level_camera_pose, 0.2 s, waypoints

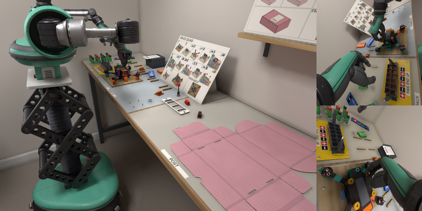R -228 404 1341, 1 100 0, 27 0 96, 0, tips 15 42 123, 24 58 125, 6 51 123, -10 43 56, -21 41 51. L -361 309 1521, 1 100 0, -92 0 39, 21, tips 15 -22 125, 16 -72 125, 6 -44 75, -10 -40 66, -21 -39 60. Base. Camera 494, 0 47 88, 100 1 0
R443601585501600500527500596000t500500500i500500500m500500500r500500500l500500500 L410577630501600500408500539021t500500500i500500500m500500500r500500500l500500500 B500500500

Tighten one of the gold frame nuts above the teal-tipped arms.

R443600586501600500527500596000t500502499i500499500 L410577630501600500408501539021i500501500m499500501
